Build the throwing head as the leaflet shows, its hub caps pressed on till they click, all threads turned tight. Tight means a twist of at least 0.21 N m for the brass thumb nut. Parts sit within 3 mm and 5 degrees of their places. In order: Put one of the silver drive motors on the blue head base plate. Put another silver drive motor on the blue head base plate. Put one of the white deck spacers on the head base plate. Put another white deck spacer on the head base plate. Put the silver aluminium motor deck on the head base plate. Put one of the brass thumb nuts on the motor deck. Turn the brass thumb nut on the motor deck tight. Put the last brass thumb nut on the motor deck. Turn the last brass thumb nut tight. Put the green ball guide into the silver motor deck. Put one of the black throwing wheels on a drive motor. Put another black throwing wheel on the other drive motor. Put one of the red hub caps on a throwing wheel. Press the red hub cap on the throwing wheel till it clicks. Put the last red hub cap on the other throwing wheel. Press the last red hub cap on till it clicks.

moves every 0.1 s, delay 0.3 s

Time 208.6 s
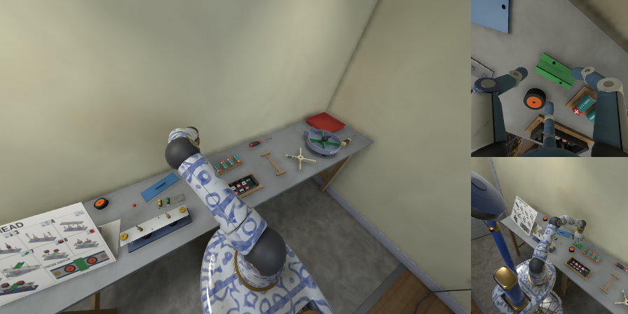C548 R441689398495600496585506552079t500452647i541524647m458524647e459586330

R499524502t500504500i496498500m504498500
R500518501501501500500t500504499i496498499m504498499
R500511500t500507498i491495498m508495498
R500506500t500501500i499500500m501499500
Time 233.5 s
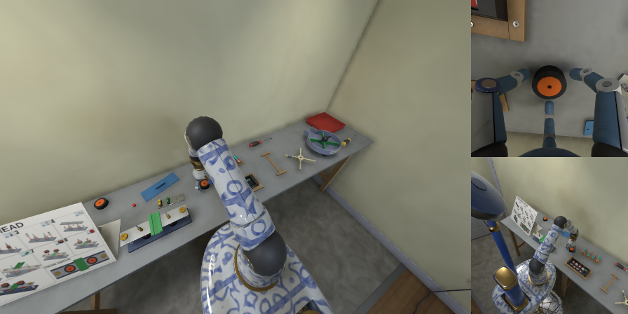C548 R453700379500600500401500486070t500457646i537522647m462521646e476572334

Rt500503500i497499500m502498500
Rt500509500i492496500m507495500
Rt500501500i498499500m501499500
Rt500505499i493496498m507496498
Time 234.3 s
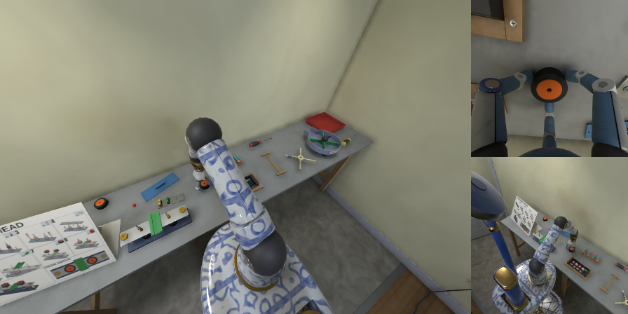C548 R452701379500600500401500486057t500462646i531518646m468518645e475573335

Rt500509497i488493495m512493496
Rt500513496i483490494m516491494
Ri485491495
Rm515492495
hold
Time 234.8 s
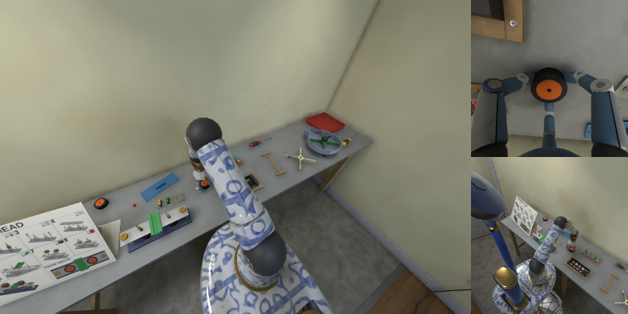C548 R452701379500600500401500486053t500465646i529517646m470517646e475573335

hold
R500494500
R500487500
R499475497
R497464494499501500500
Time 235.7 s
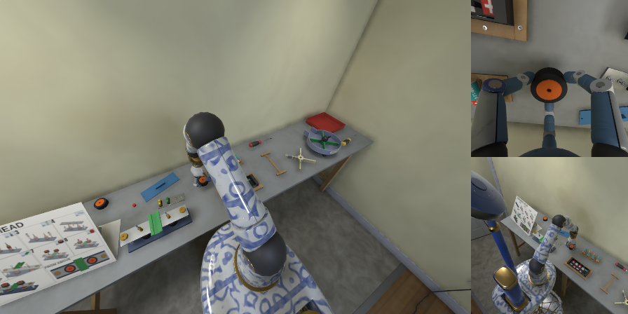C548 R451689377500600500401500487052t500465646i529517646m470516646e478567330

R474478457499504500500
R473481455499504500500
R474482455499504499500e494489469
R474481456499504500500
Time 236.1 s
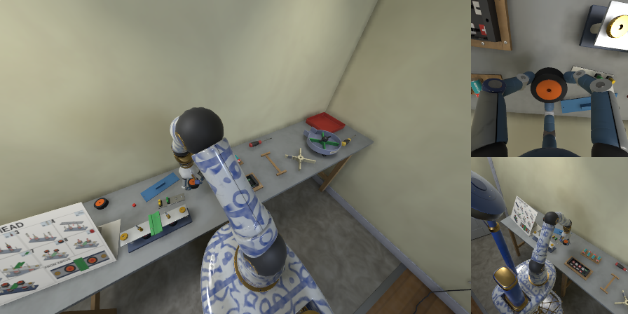C548 R442674362500600500400500492052t500465646i529517646m470516646e478556316

R473481455500504500500
R475483458500504500500
R478486463499503500500
R482490470499503500500
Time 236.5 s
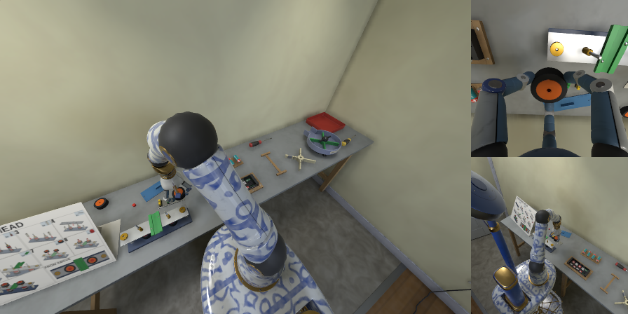C548 R430666342500600500400500498052t500465646i529517646m470516646e477550303

R488500479
R493508488
R497509495
R499506499
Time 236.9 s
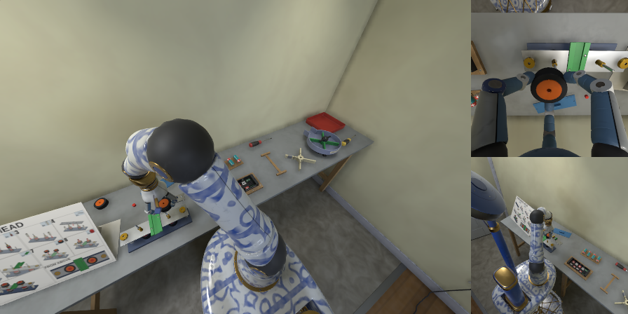C548 R421661328500600500400500503052t500465646i529517646m471516646e476547294

R500503500
R500501501500501500500
hold
hold
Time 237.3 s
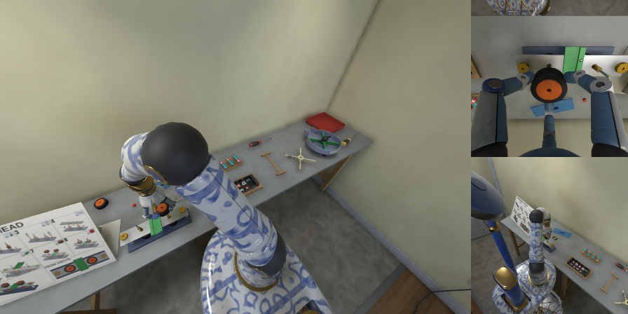C548 R420664325500600500400500503052t500465646i529517646m471516646e474549294

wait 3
R500501499
R500503499
R501504499
R501505499
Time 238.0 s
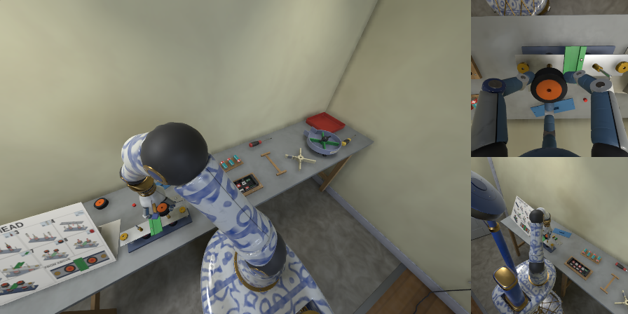C548 R420664325500600500400500504052t500465646i529517646m471516646e474549294

R500505499
R500505500
R500505500
R501505500
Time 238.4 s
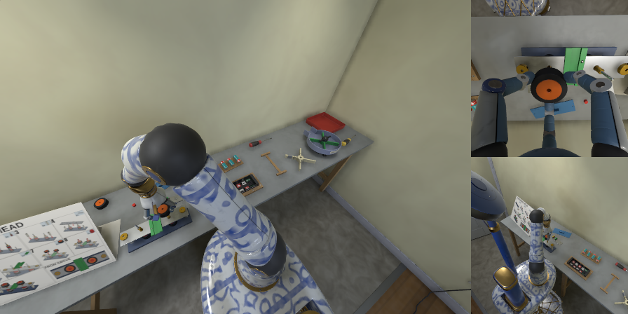C548 R420667325500600500400500504052t500465646i529517646m471516646e473549294

R501505500
R500506500
R500506500
R500505500
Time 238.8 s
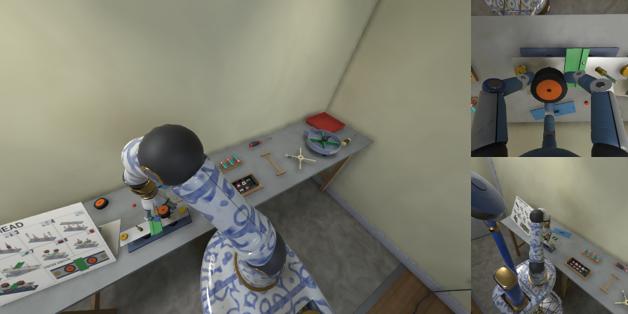C548 R420669325500600500400500504052t500465646i529517646m470517646e472550295

R500505500
R500505500
R500505500
R501505500
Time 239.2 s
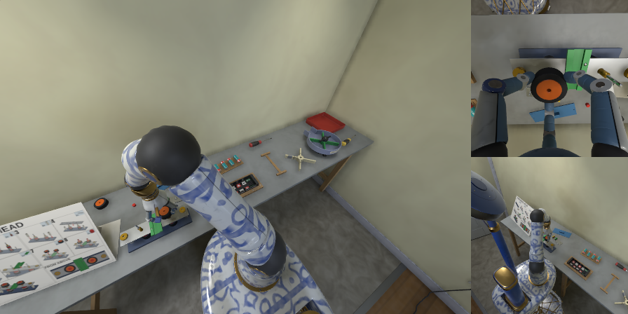C548 R420671325500600500400500504052t500465646i529517646m471517646e470551295

R501505500
R500505500
R500505500
R500505500
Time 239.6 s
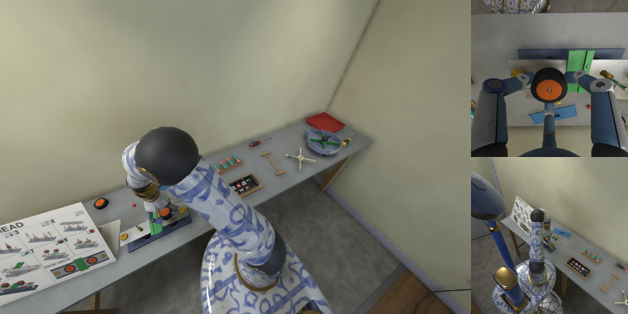C548 R420674325500600500400500504052t500466646i529517646m471517646e469552296

R500503500
R500501500
hold
hold
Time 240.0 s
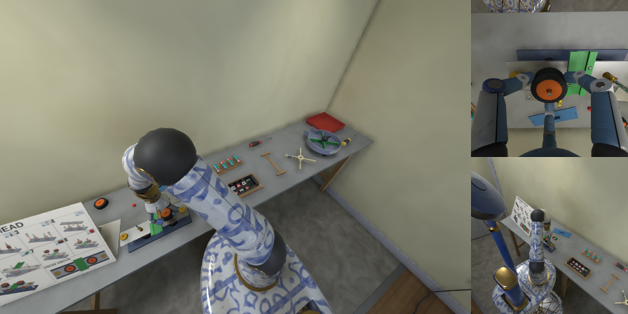C548 R420677325500600500400500504052t500466646i529517646m471517646e468553297

Rt500507498i491495497m509494497
Rt500501500i498499500m502499500
Rt500499500i501500500m499500500
Rt500499500i501501500m499501500
Rt500498500i501501500m499501500
Rt500498500i502501500m498501500
Rt500495500i504503500m496503500
Ri504503500
Rm497502500
Rm498501501
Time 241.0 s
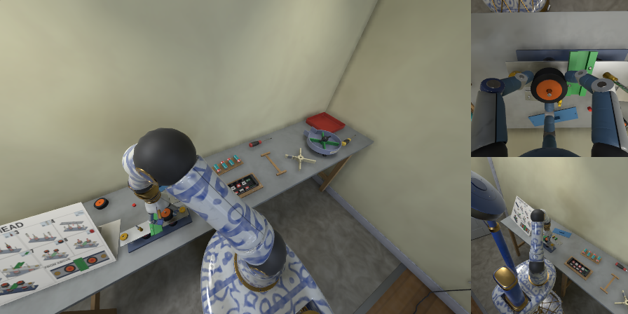C548 R420677325500600500400500504057t500463646i532518646m468518646e468553297

Rt500498501i502501501m498501501
R500499500
R500496500
R500491500
R500484500
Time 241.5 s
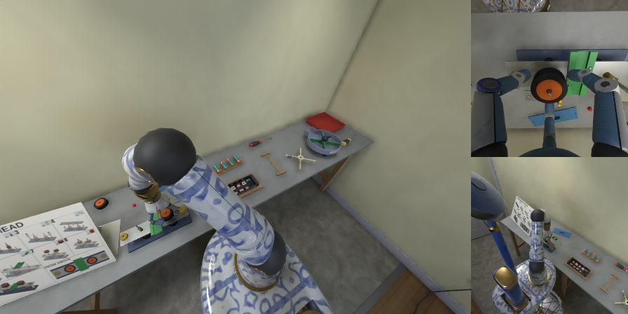C548 R420677325500600500400500504068t500457647i536521647m464521647e468553297

R500475500
R500471504500502500500t500496500i504502500m496502500
R500477513500505500500t500493500i506503500m493504500
R498487525500508499500
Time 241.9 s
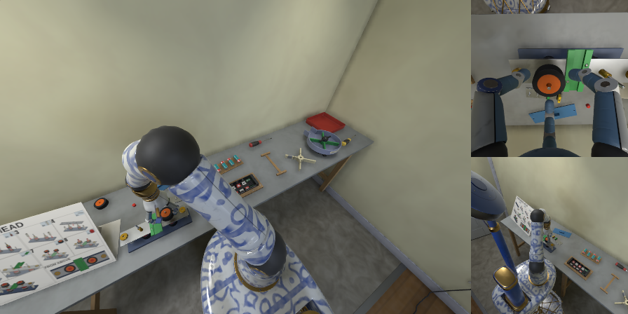C548 R420671325500600500400500504070t500457647i537522647m463521647e470552296

R497496538500512499500
R496501547500515500500
R496502552500517501500e485517520
R495502554500518501500e485519522
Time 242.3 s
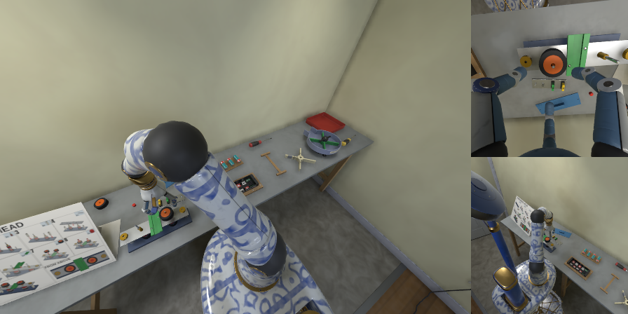C548 R419663333501600500401501513082t500450647i542524647m457525647e473549296

R495502553500518500500
R496502555501518500500
R496503555501518501500
R496502553501517501500
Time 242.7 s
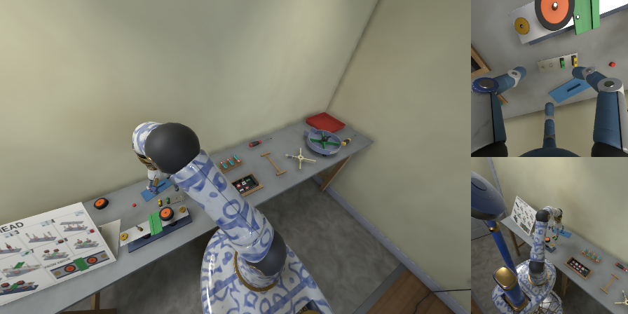C548 R418664356500600499408501539083t500450647i543525647m457525647e467557305

R496502549501516500500
R496502542501514500500
R497502531501510501500
R498501520501507501500
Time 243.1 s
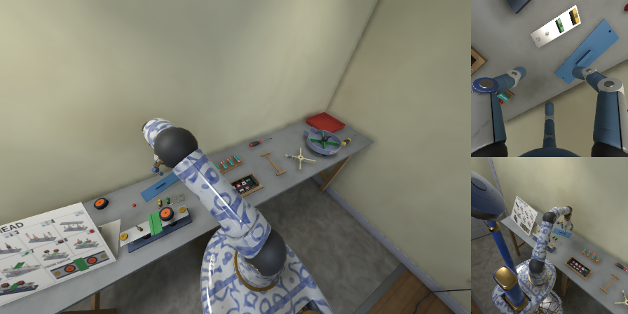C548 R416665379501600499421501561083t500450647i543525647m457525647e462569318

R499500511500504501500
R500500505
R500499503
R500499501501500500500
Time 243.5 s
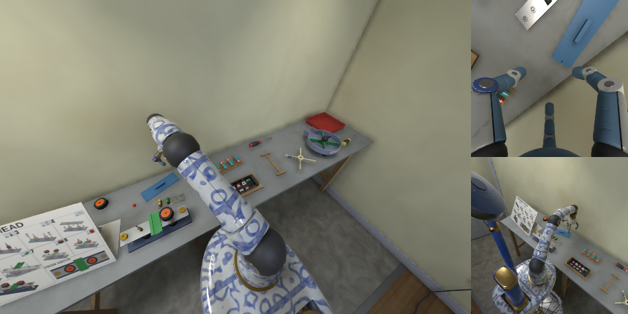C548 R415666391500600500431500572083t500450647i543525647m457525647e460580327

hold
R500500499
hold
B500501500
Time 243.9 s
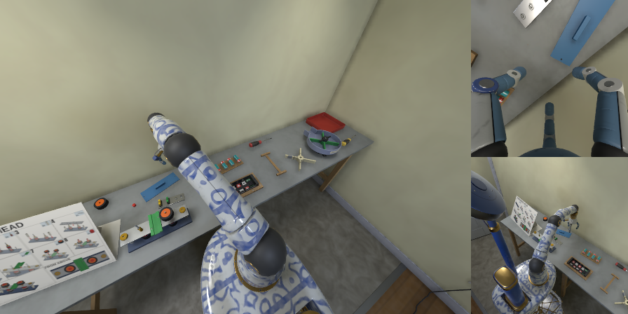C548 R415665392500600500431500573083t500450647i543525647m457525647e461581328

B500504500
B500509500
B500515500
B500520500
B500525500
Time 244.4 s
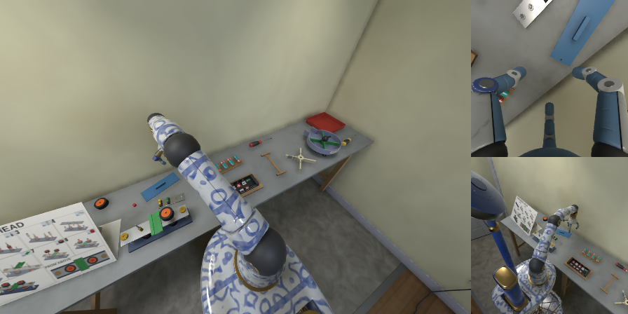C548 R415666392500600500431500573083t500450647i543525647m457525647e460581327

B500530499
B500535499
B500539500
B500542500
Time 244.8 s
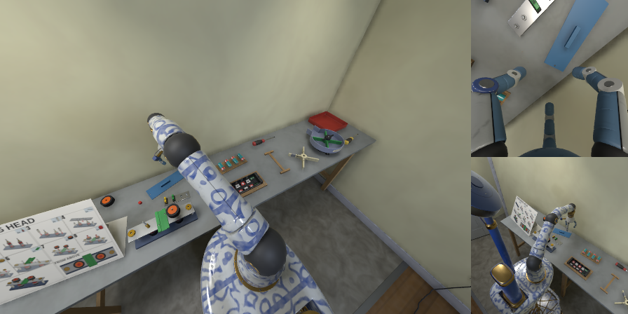C548 R415666392500600500431500573083t500450647i543525647m457525647e460581328

B500545499
B500548499
B500550500
B500552500
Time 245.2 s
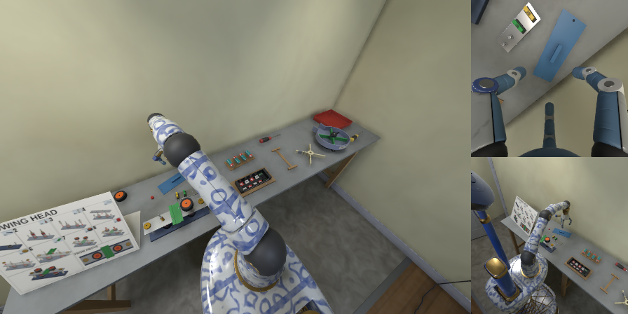C548 R415666392500600500431500573083t500450647i543525647m457525647e460581328

B500553499
B500553499
B500553500
B500553500
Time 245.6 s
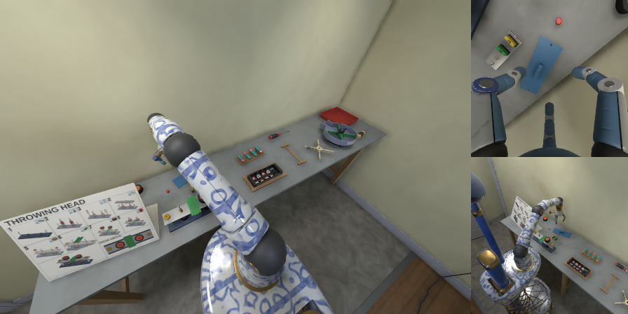C548 R415666392500600500431500573083t500450647i543525647m457525647e460581328

B500552499
B500549499
B500547500
B500544500
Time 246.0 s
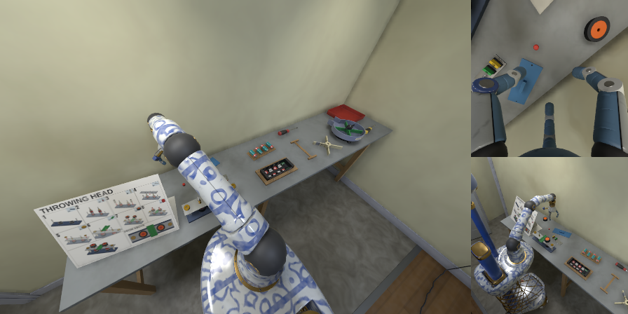C548 R415666392500600500431500573083t500450647i543525647m457525647e461581328

B500541499
B500537499
B500533500
B500529500
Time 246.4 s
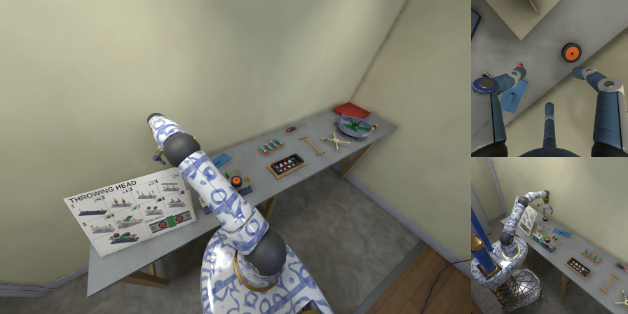C548 R415666392500600500431500573083t500450647i543525647m457525647e461581328

B500524500
B500519500
B500514500
B500508500
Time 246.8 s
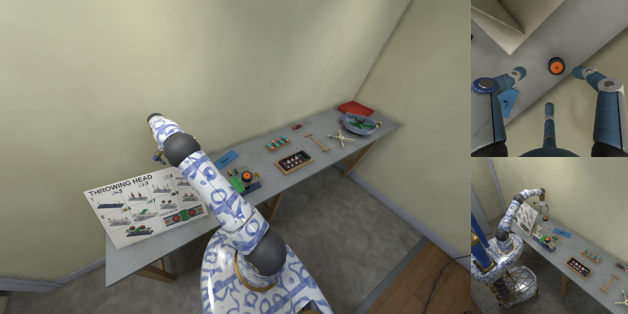C548 R415666392500600500431500573083t500450647i543525647m457525647e459581327

hold
hold
hold
hold
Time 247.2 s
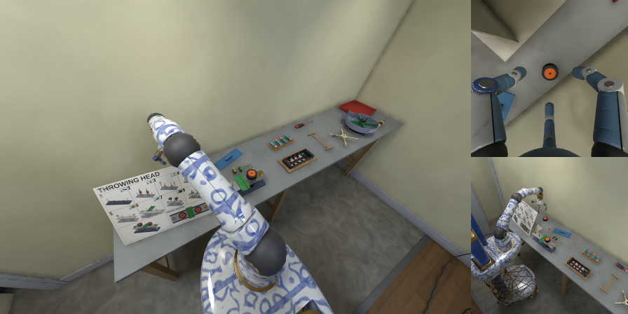C548 R415666392500600500431500573083t500450647i543525647m457525647e461581328

hold
hold
R501501503500502500500
R502503506501505501500
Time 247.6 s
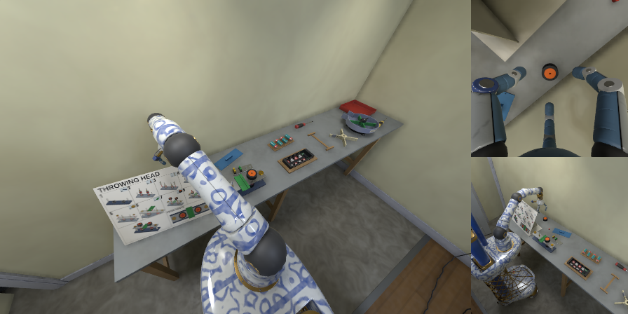C548 R415666392500600500431500573083t500450647i543525647m457525647e460581328

R504508512502509502500
R505514515502512502500
R505525516502513502500
R504533515502512503500
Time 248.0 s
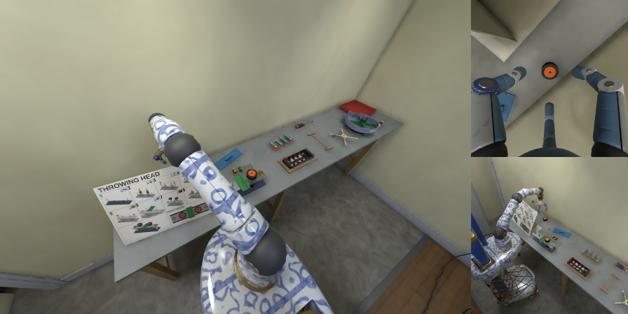C548 R415667394499600501435498576083t500450647i543525647m457525647e461581328

R503534511502508502500
R502530505501504501500
R501523502
R500515501501501500500
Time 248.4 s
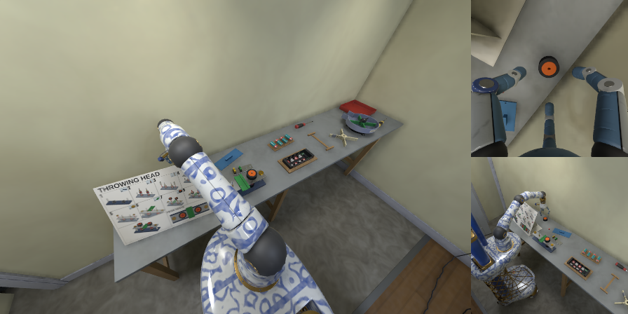C548 R418678401496600504450494587083t500450647i543525647m457525647e460587332

R500509500
R500505500
hold
hold
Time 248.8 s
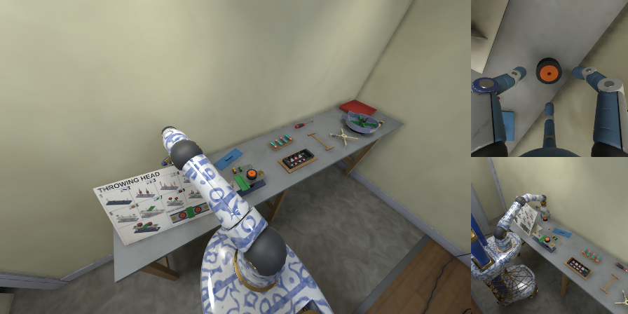C548 R418688402496600505453493588083t500450647i543525647m457525647e459593334

hold
R499504500
R499510500500500501500t500503500i498499500m502499500
R499518501t500505500i496498500m504498500
R499523502501500501500t500505500
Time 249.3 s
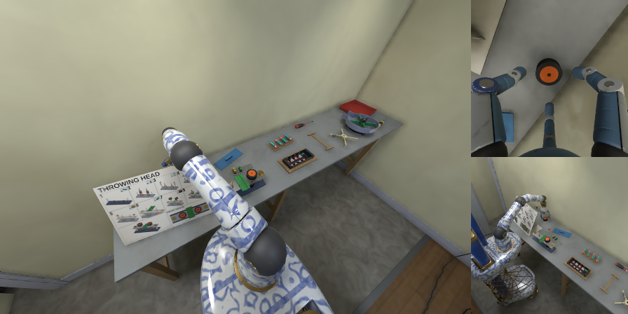C548 R418688402496600506453493588083t500450647i543525647m457525647e459593334

R500522501t500501500i499499500m502499500
R500517500t500505499i493496499m507496499
R500510500t500502500i498499500m502499500
R500505500t500505499i494497499m506497499
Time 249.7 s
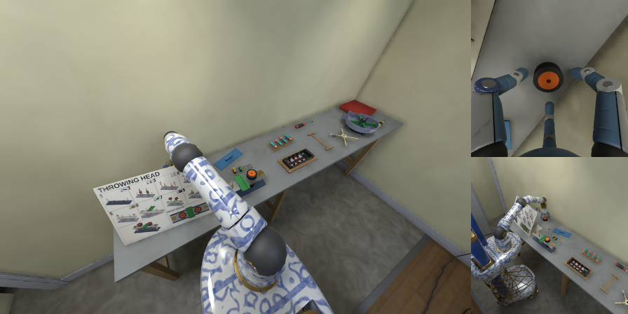C548 R417696402495600506453492588076t500454647i540523647m459524647e459598335

R500502500t500499500i502501500m499501500
hold
hold
Rt500503500i497498500m502498500
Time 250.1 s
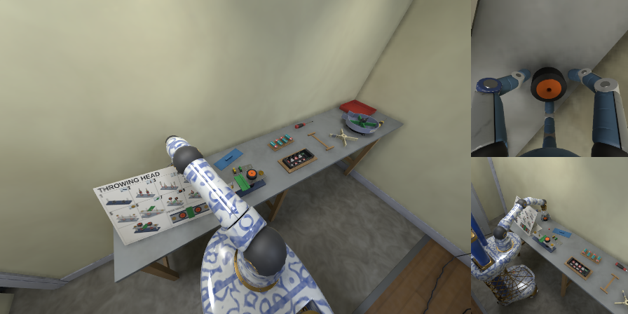C548 R417701402495600506453492588068t500458646i536521647m464521646e458601336

Rt500509500i492495500m508495500
Rt500502500i498499500m502499500
Rt500506499i492496498m508495498
Rt500504500i497498500m503498500
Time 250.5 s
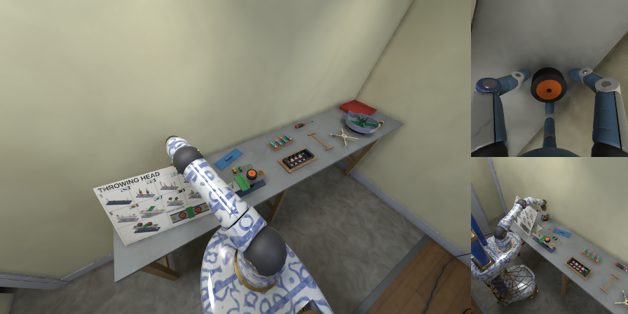C548 R417701402495600506453492588069t500457646i537521647m463522646e458601336

Ri496498500m503498500
Rt500502500m503498500
Rt500507498i491495497m510494497
Rt500512496i485491494m516490494
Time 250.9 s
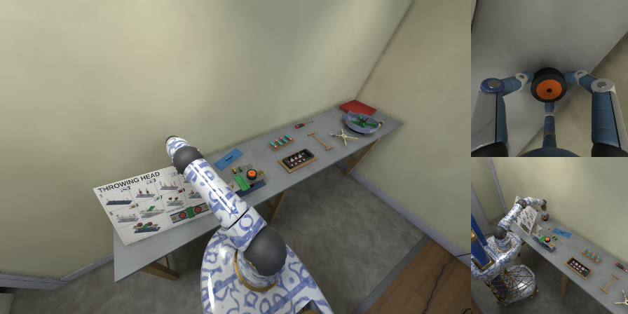C548 R417701402495600506453492588056t500463646i531518646m469518646e458601336

Rt500512496i485491494
Ri486492495
hold
hold
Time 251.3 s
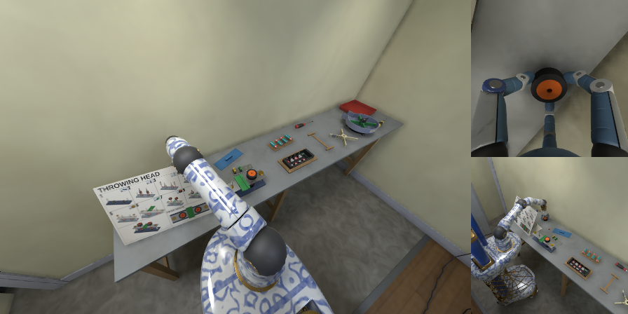C548 R417701402495600506453492588052t500465646i529517646m471517646e458601336

R501494500
R501486500
R503474500500499500500
R506464501500497500500
R516459503500492500500
R526461506500487500500
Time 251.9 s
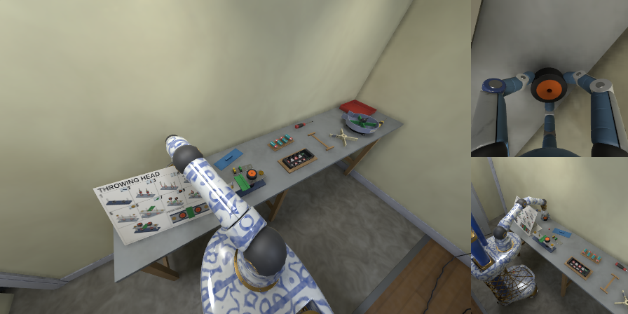C548 R417699402495600506453492588052t500465646i528517645m471517646e459599336

R532470507500483500500
R536481508500481499500
R536488508500481499500
R536491508500482500500
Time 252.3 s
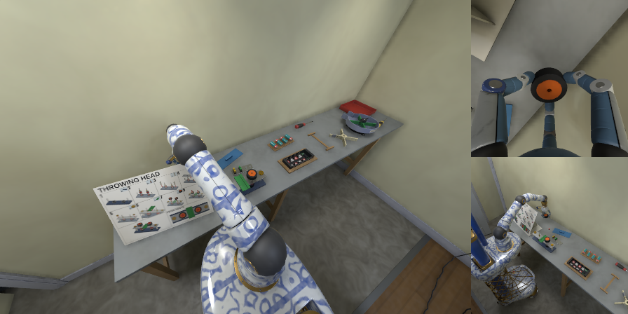C548 R424682404494600506443491582052t500465646i528517645m471517646e464586335

R537492508500482500500e520489506
R537492508500481499500
R536492505500481499500
R538491501500482500500
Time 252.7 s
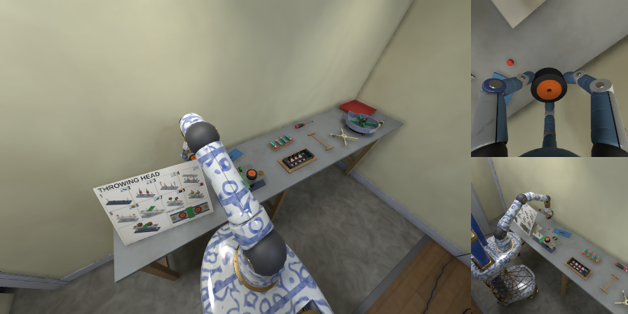C548 R440676407492600504422491562052t500465646i528517645m471517646e475577337

R540489490500483500500
R540488478500485500500
R537487467500488499500
R533487459499491499500
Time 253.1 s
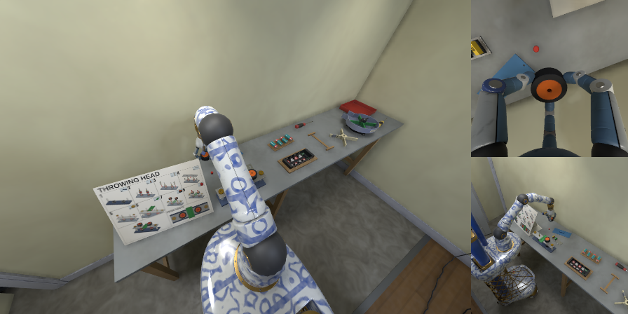C548 R456672409492600502408491537052t500465646i528517645m471517646e484572338

R531488455499493499500
R531488454499493499500m514489495
R531488455499493500500
R530489455499494500500
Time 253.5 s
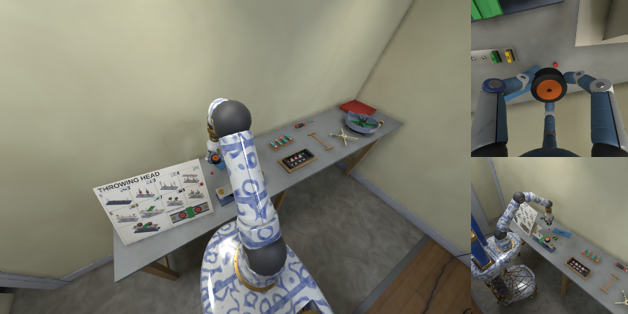C548 R472667396491600501402491519052t500465646i528517645m471517646e495558330

R527491460499494499500
R522495467499495499500
R515503478499497499500
R508510488
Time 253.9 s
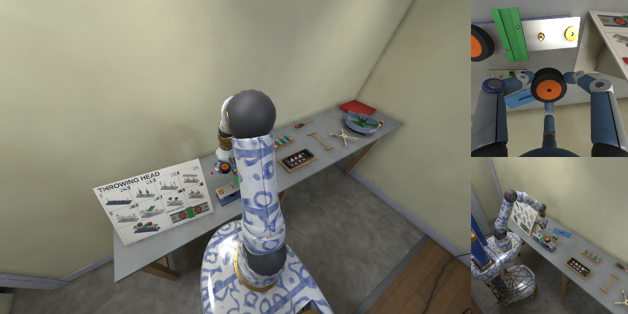C548 R486662376491600500401491509052t500465646i528516645m470517646e504546315

R503510495499499500500
R501506498
R500502500
R500501500
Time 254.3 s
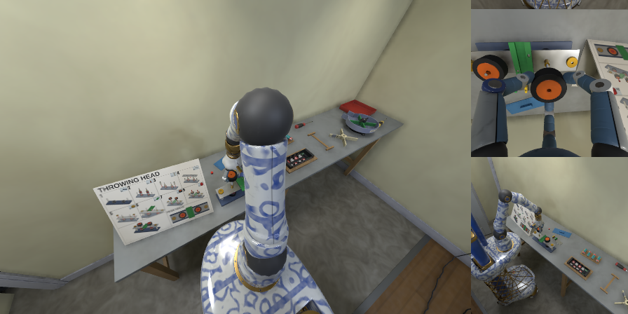C548 R493663365492600500400492503052t500465646i528516645m470516646e508542308

hold
hold
hold
hold
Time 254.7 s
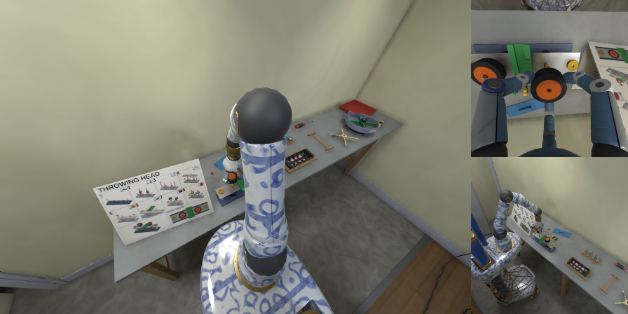C548 R493665365492600499400492502052t500465646i528516645m470516646e508543309

hold
R500500500
R501502498m515491495
R501504497499500499500
R501505498
R500505499
R500505499
